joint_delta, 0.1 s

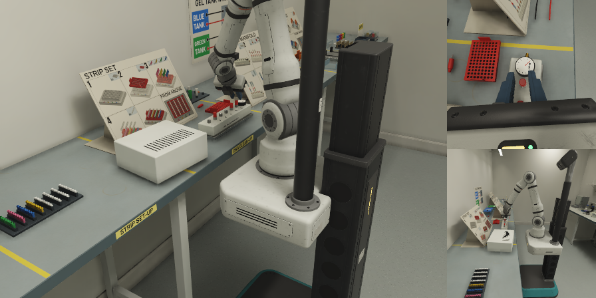R joints 23 13 136 -85 33 -50, 416 -279 948, 15 -65 -74, -98 -22 -1, 22. Torso joints 458. Base. Camera -444 1002 1463, 53 -73 -43, -82 -58 -2

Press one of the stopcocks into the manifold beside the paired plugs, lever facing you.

R507497480508483453500 B500500500
